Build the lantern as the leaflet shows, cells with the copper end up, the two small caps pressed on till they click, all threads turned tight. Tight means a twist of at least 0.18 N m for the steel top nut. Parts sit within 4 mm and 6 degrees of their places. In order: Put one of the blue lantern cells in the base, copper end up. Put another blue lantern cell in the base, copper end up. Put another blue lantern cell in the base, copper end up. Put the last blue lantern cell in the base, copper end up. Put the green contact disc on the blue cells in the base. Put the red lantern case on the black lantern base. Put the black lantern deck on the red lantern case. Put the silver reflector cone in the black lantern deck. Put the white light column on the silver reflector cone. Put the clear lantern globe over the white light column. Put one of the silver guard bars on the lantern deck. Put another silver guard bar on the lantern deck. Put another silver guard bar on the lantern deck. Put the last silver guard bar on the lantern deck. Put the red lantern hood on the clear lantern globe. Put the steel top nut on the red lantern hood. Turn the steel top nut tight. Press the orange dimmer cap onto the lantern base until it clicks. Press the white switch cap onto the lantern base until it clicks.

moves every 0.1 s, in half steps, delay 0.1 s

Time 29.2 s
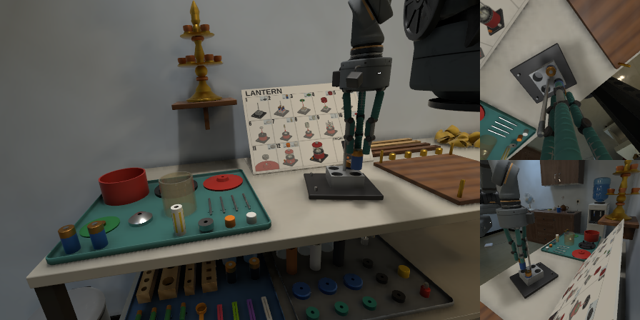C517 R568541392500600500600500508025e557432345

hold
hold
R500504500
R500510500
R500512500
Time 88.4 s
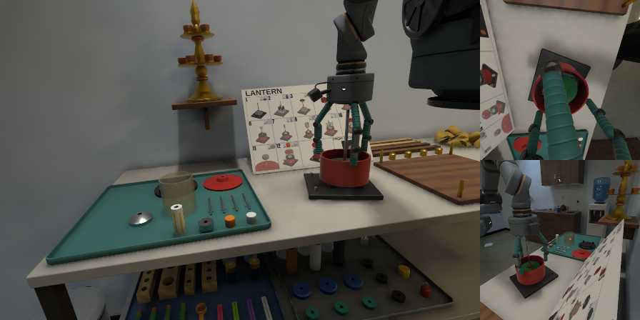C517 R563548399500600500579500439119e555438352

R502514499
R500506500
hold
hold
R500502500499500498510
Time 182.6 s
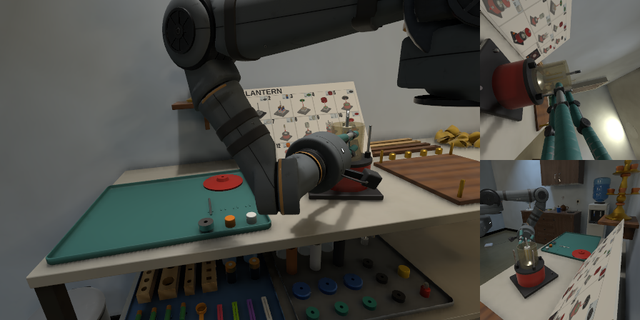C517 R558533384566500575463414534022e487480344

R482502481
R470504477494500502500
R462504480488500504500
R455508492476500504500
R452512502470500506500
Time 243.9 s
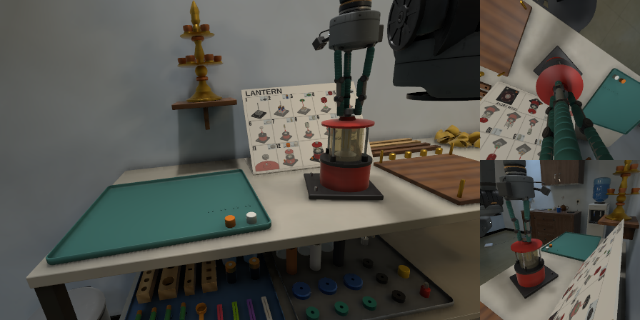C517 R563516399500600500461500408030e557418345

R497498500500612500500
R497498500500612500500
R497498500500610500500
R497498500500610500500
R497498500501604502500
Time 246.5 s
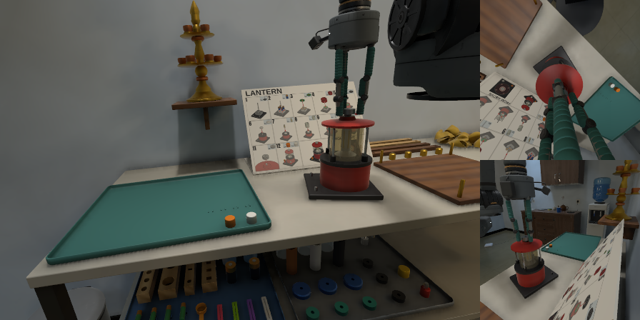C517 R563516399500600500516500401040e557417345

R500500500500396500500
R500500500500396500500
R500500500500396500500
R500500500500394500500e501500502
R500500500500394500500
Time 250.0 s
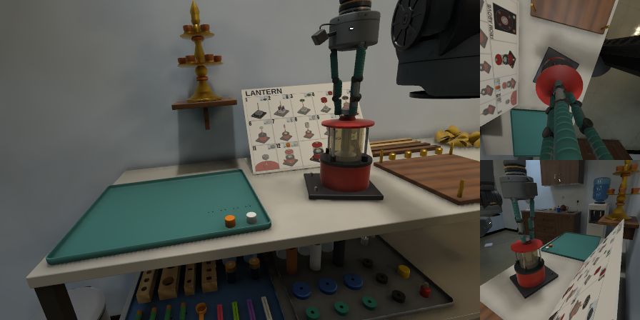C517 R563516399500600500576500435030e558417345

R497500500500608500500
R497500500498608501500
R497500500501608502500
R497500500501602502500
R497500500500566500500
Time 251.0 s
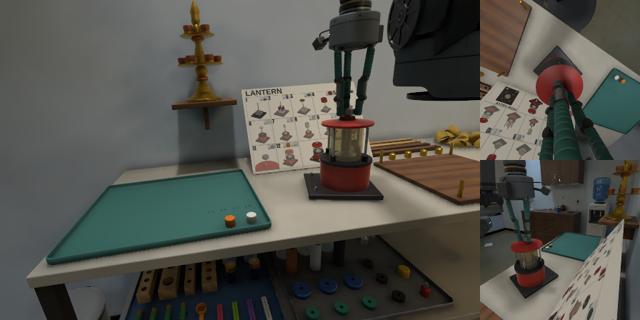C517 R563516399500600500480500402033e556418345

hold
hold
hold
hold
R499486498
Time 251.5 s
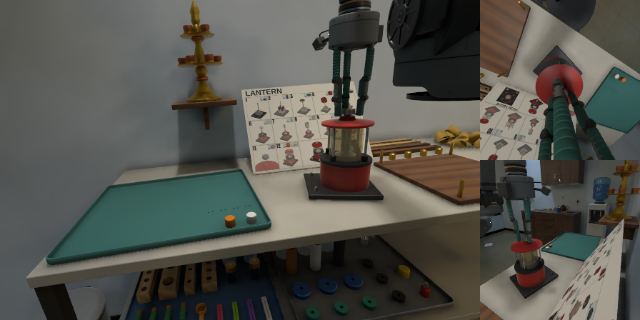C517 R563516399500600500479500402040e556418345

R496472498500500500497
R484464491500502500500
R470468485
R447492476500504497500
R430522466499508496500
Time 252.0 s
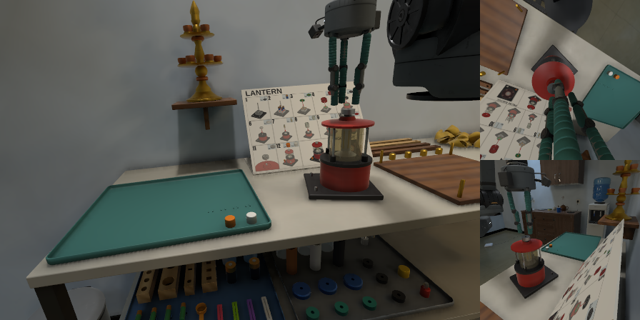C517 R556510396501600501477501403037e553416339

R418542460499508496500
R413548459500508497500
R413550459500508497500
R411552457500508497500
R411552457500508497500
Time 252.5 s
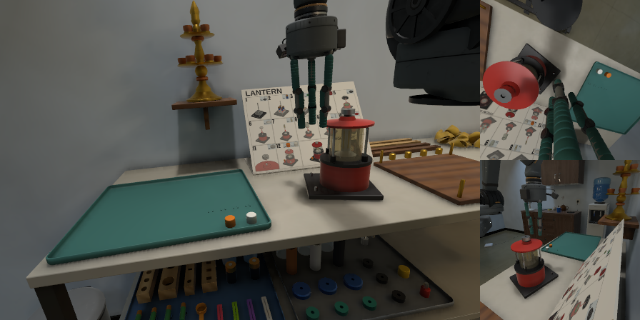C517 R533523384505600500469501405037e541418335

R411550457502508496500
R413550459502508496500
R413550459500510497500
R411550460500510497500
R411550460502508499500
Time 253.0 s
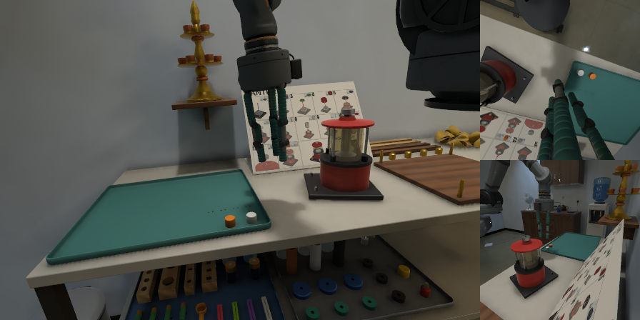C517 R509537373509600500461504408037e525425333

R411550457502508499500
R414550457503508498500
R423548463502508499500
R435544470502506499500
R460538484
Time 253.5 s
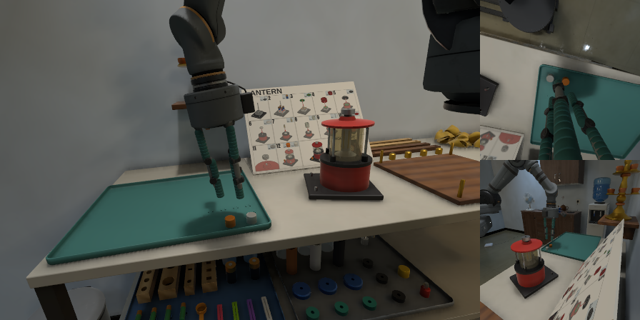C517 R488550362512599501455506411037e508435331

R483530493
R497516500
R501504502
hold
R500500500
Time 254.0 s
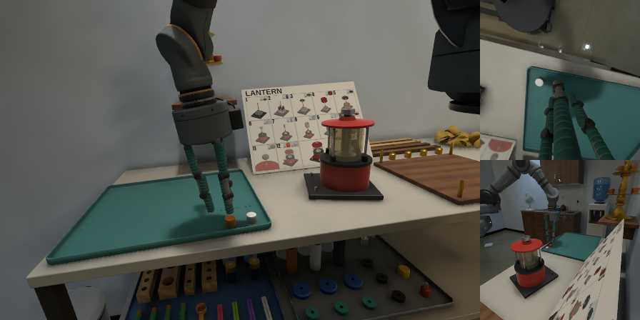C517 R485554362512599501455506411037e506438331

R500502500
R502512499
R500522497
R500528497
R499528498
R500526500500502500500
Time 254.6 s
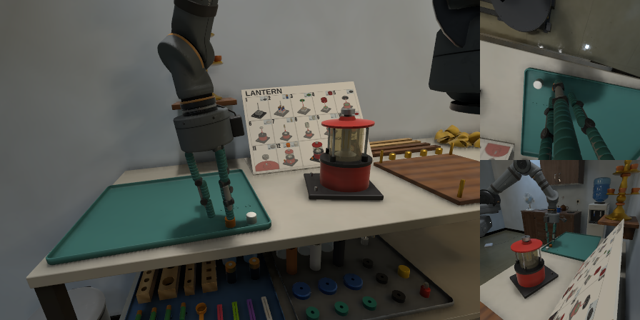C517 R486559361512599501455506411037e504441332

R500522500
R500512500500500500500
hold
R500500500
R500500500500500500482
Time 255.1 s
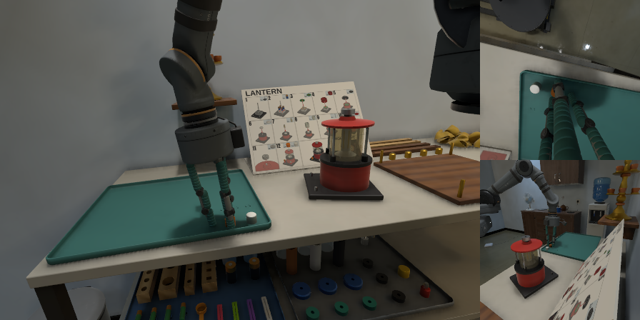C517 R486563361512599501454506411037e503443333

hold
hold
hold
hold
hold
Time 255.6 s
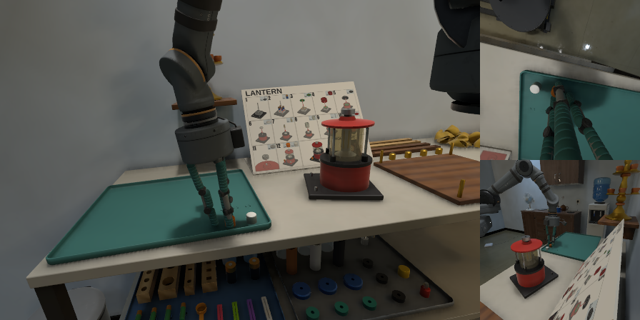C517 R485563361512599501454506411026e503443333

hold
hold
R501488502
R505472504
R516454513500504500500
R531446527500510500500
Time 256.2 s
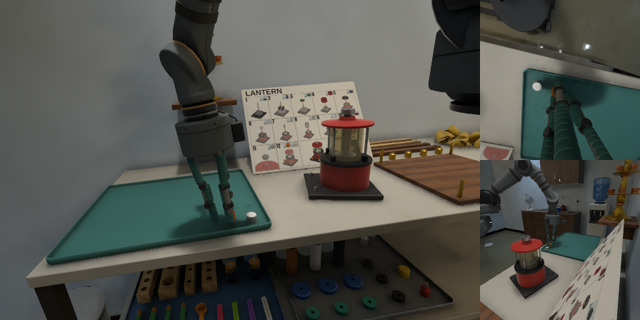C517 R487557362512599501454506412026e506440332

R552460547498516501500
R571480563497520500500
R580492573499524498500
R583496576500524500500
R581496575500524500500
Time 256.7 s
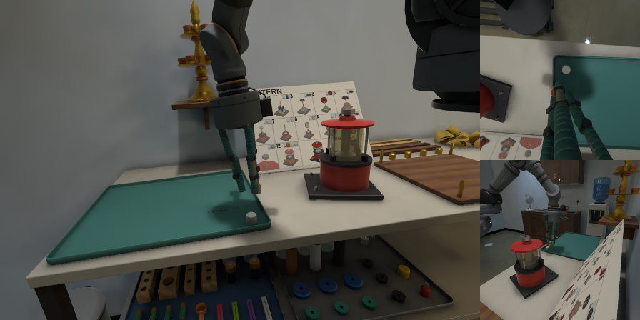C517 R505551379511599498438505422026e518436344

R581498575502524499500
R584498575502524499500
R584498575502524499500
R583496576502522499500
R581498575500522500500
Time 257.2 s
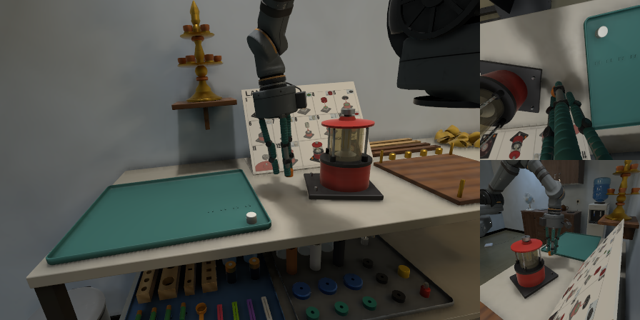C517 R528550399511599496422506438026e532438359

R577498568500522500500
R568498562502520499500
R548498544502514499500
R529500528502508499500
R514500512502504499500
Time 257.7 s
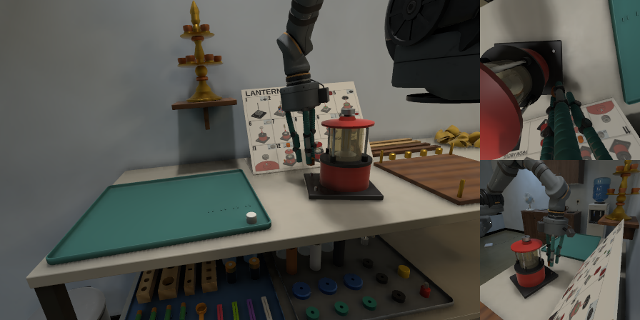C517 R543550413510599494413506451026e542442370

hold
hold
hold
R500510503
R499520506
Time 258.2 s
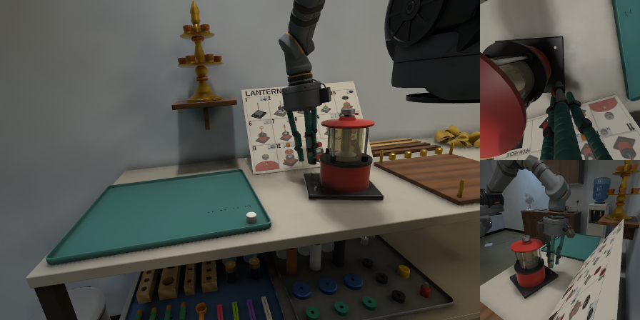C517 R544551414511599494413506451026e542443370

R499528508
R497530507
R499524506500500500500
R501518502
R500512500
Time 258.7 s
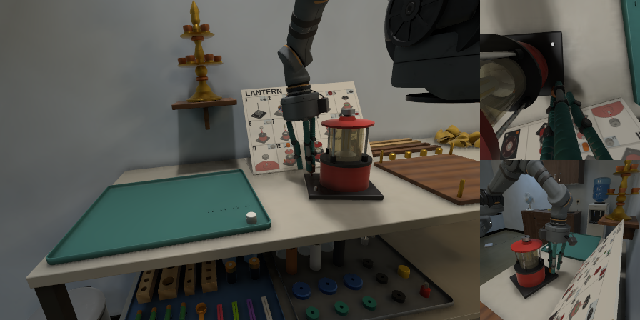C517 R544557416511599494413506451026e542448373

R500510500
R500506500
hold
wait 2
R500502500
R500506500
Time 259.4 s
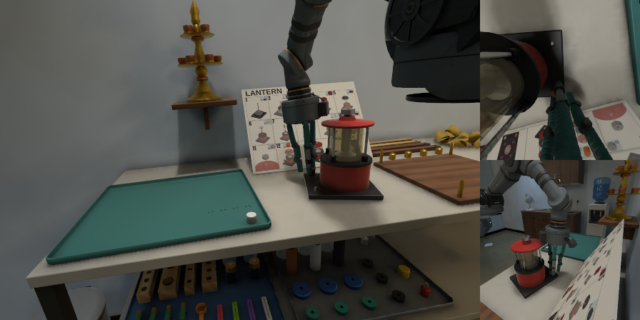C517 R544559415511599494413506451026e542448374

R500510500
R500512500
R500512500
R500514500
R500514500
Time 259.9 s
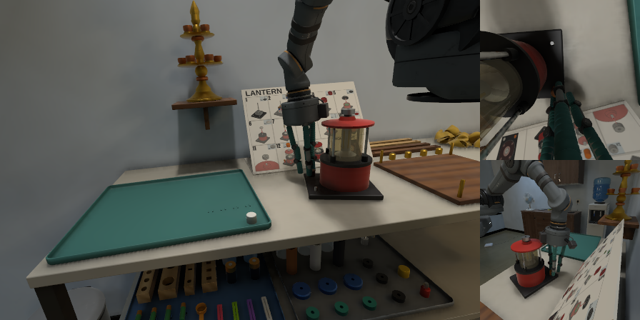C517 R544560415511599494413507451026e542449374

hold
hold
R500510500
R500504500
R500500500
R500496500
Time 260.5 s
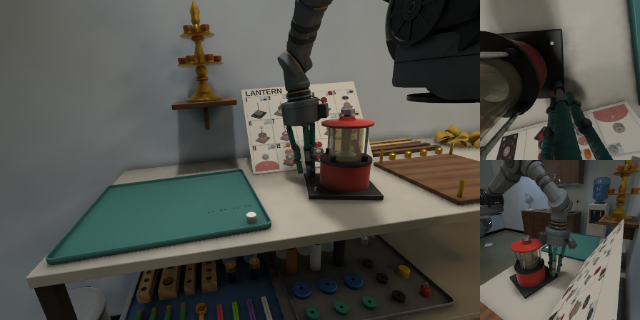C517 R544560415511599494413506451026e542449374

hold
hold
R500496500498500501510
hold
R500496500500500500500
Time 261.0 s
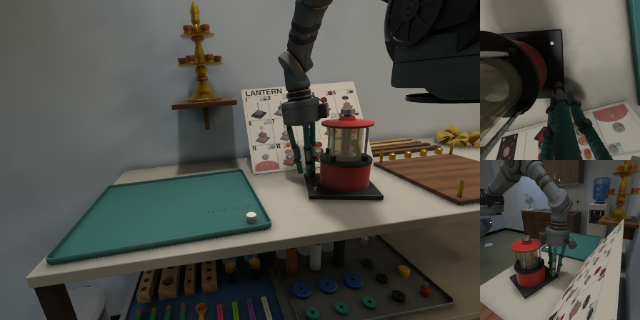C517 R544560416510599493413506451032e542449374

hold
hold
hold
R499490498
R497478495
R487468485500496500500
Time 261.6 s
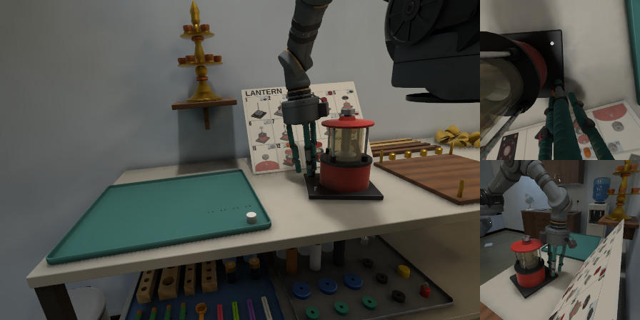C517 R544558415510599494413506451037e542447373

R475468471500492500500
R458478454500486500500
R444492437500482500500
R435502428500480500500
R431504426499478498500
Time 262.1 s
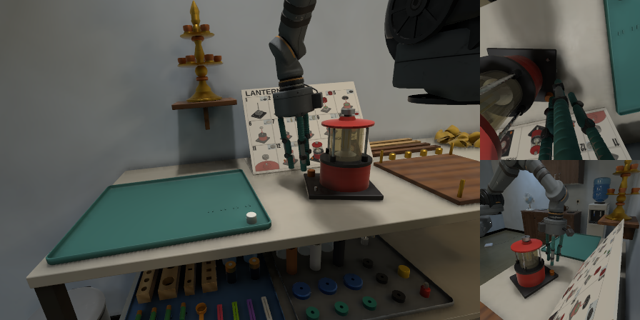C517 R531553402511599496420506440037e534440361

R431504426497478500500
R433504425498478501500
R433502425500478500500
R433502425500478500500
R431504426500480500500
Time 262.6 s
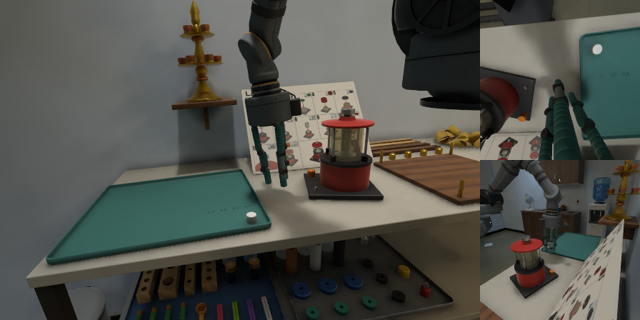C517 R515553383512599498433506426037e522436346

R434504427497480500500
R439502433497480500500
R448502443500482500500
R464502459500488500500
R477502474498494501500
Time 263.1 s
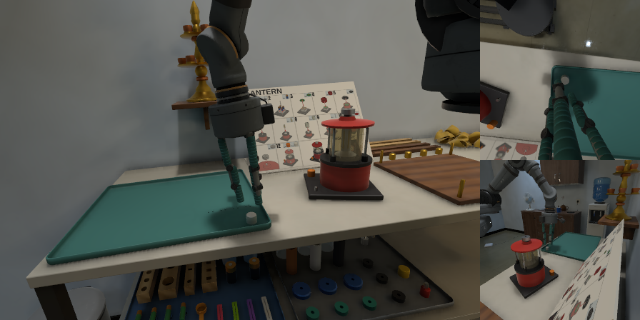C517 R498554365513599500448507415037e512436334

R489502488
hold
R500500500500500500500
hold
hold
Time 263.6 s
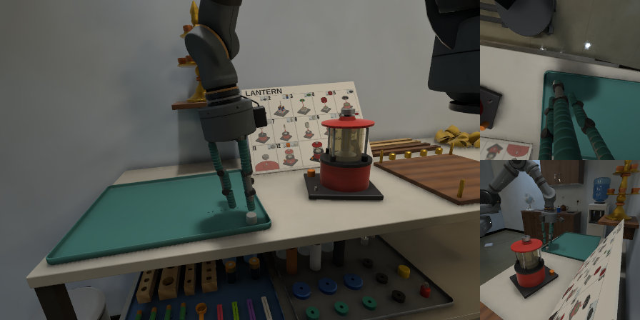C517 R497554364512599500449506414037e511436333

R502510499
R503522498
R502530499
R500530500
R500526500
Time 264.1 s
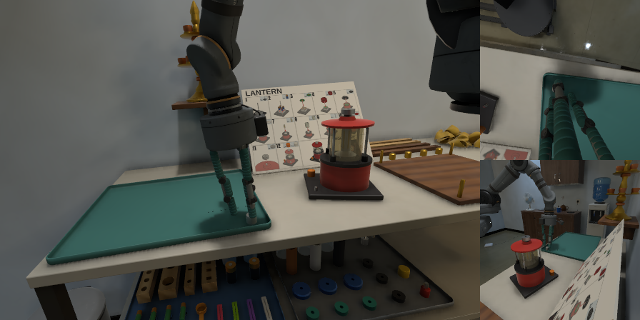C517 R497561363512599499448506414037e510439335

R499520498
R499512498
R500504500
hold
hold
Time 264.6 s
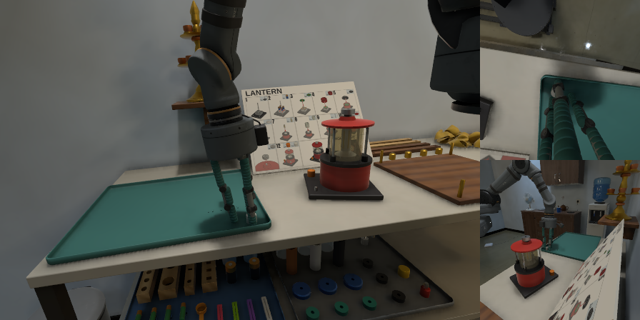C517 R497563363512599500449506414037e509441336

R500500500500500500482
hold
hold
hold
hold
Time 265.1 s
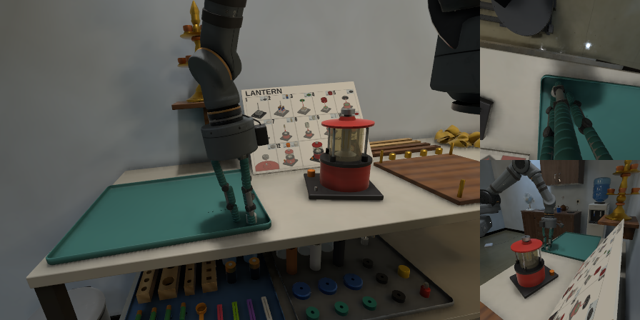C517 R497563363512599500449506414027e509441336

hold
hold
hold
R500488500
R506476501500498500500
R520466508500494500500
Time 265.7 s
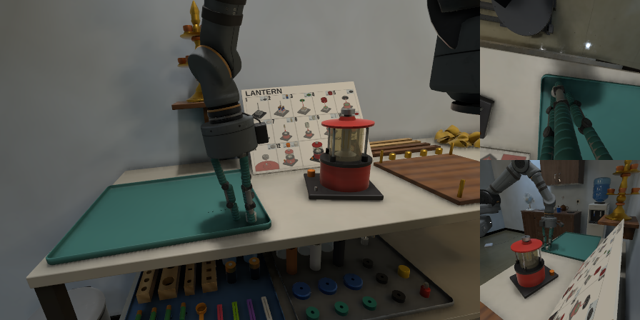C517 R497561363512599500449506414026e510439335

R537464518500490500500
R562476533500484500500
R583490542499480498500
R591496544499476498500
R593498545500474500500
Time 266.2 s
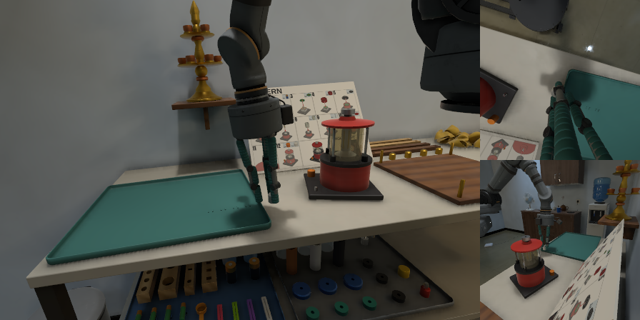C517 R515555372512599502464506407026e522433340

R593498545500476500500
R593498545499476498500
R586498543500478497500
R574498536502480499500
R552498525502486499500
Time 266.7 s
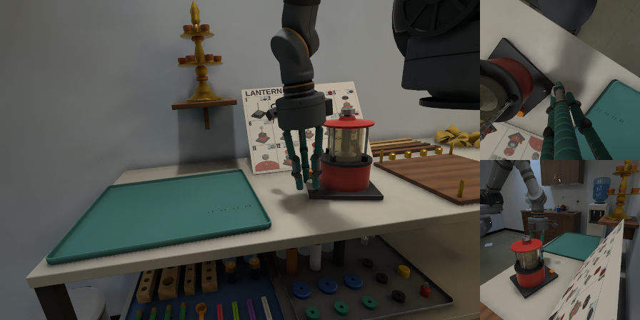C517 R540555384511599504486506401026e536431349

R533498516502492499500
R515500507
hold
R500500500499500498500
hold
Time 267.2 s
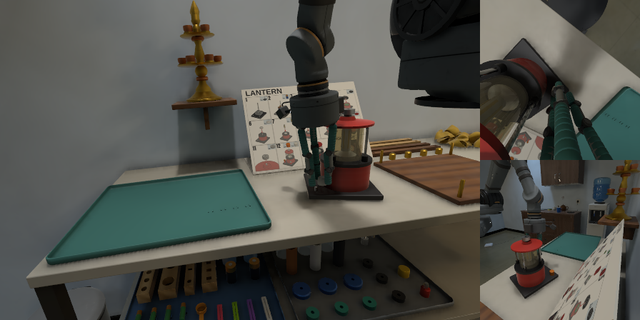C517 R543554386511599505488506401026e539431351

hold
R493502505
R486504512
R486508515
R488512514501500502500
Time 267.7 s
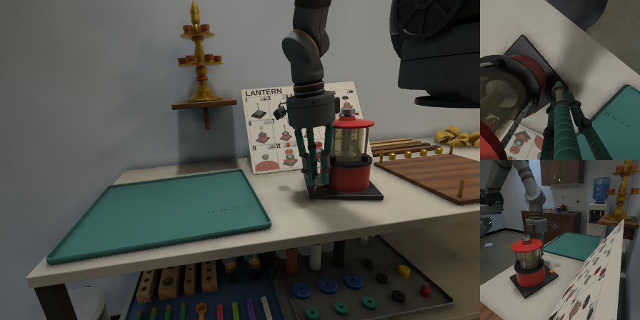C517 R540555387512599504488506401026e537432352

R493512507
R497512502
R500512500
R500508500
R500504500
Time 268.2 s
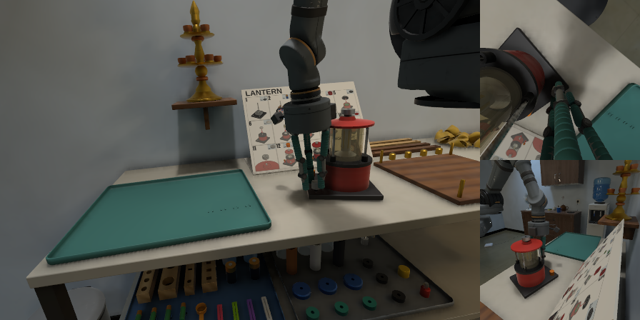C517 R539559388511599505488506401026e537434354

hold
hold
R500504500
R500508500
R500510500
R500510500
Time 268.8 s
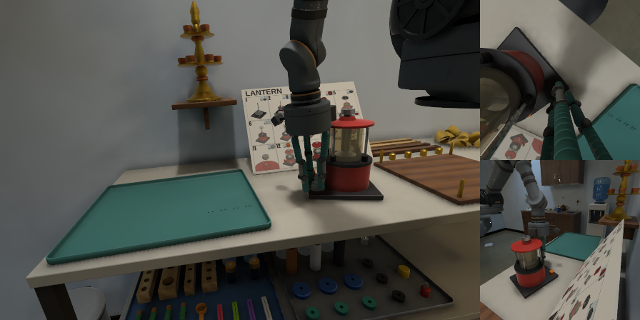C517 R539560388511599505488506401026e537435355

R500512500
R498514501
R500514503
hold
hold
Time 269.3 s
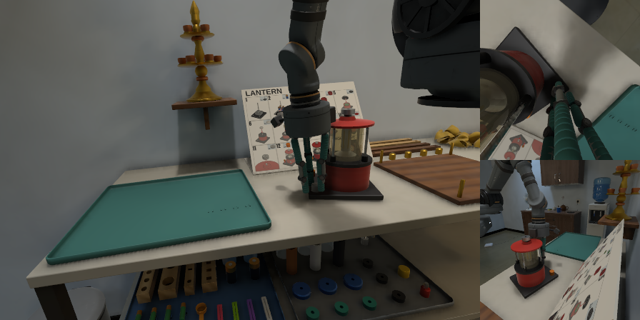C517 R539560388512599505488507401026e536436355

R500510503
R500504503
R500500503
R498496501
hold
hold
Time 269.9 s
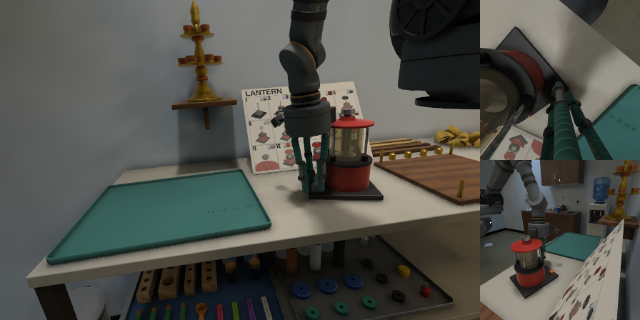C517 R539560388511599505488506401026e537435355

R498496501500500500510
hold
hold
hold
hold
